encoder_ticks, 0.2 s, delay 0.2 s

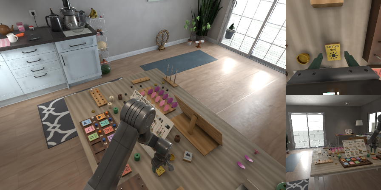R joints -22 57 92 0 32 110, 529 118 51, 0 0 -100, -100 -3 0, 72. Torso joints 532. Base. Camera 164 -209 1042, 42 63 -65, 84 -54 3
1799,2695,3091,2046,2407,3301,72,532,0,0,2048

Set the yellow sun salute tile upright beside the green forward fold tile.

1800,2697,3093,2047,2401,3298,72,532,0,0,2048
